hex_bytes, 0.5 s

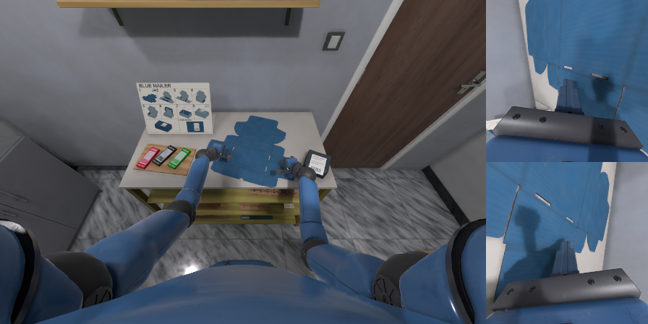R 213 788 551, -28 61 74, -22 -79 57, 0. L -99 788 640, 38 61 70, -29 79 -54, 0. Base. Head 0 55. Camera 1628, 0 82 57, 100 0 0

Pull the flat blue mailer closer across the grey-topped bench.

7F17FE8037F07FA81FFFF8017F08118117FB7EBFFF800800800800800
